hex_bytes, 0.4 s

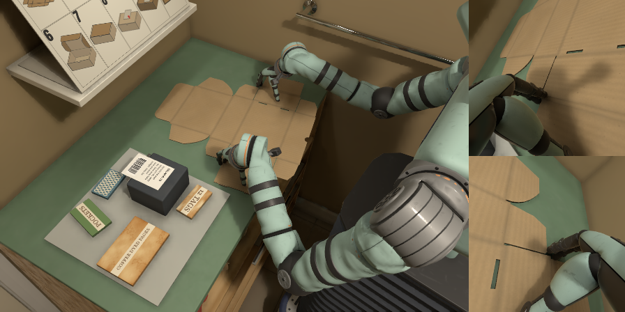R 139 859 989, 4 100 -6, -59 7 81, 81, tips 13 -10 103, 18 89 104, 3 89 106. L 22 860 646, 4 100 -5, 59 -6 -80, 81, tips 13 10 103, 18 -88 105, 3 -89 106. Base. Camera 1695, 2 77 63, 100 -3 0

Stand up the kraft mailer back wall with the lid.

81663B8288008008000008008008008008008008008008008C3ACC833800800800000800800800800800800800800800800800800
